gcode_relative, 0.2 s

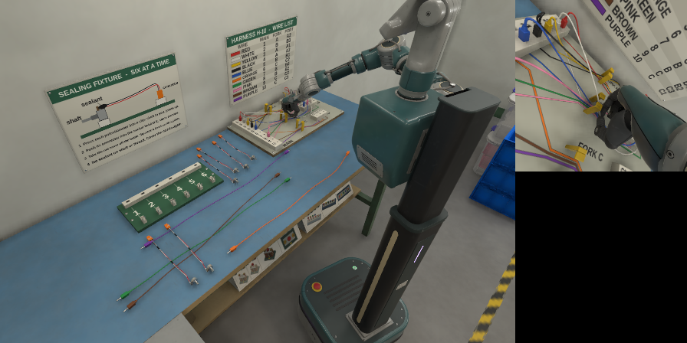R 645 -20 838, 4 -13 -99, 96 29 0, 0, tips 17 39 108, 19 52 109, 7 44 74, -10 40 66, -21 39 59. Base. Camera -445 693 1608, 68 -34 -65, -45 -89 -1

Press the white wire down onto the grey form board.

G91 G1 X8.1 Y2.2 Z-0.3
M100 (thumb) 0.6 2.1 -3.1
M100 (index) 0.9 -4.1 -2.8
M100 (middle) 0.1 0.0 -2.6
M100 (ring) 0.0 0.5 -2.6
M100 (little) -0.1 0.1 -1.7
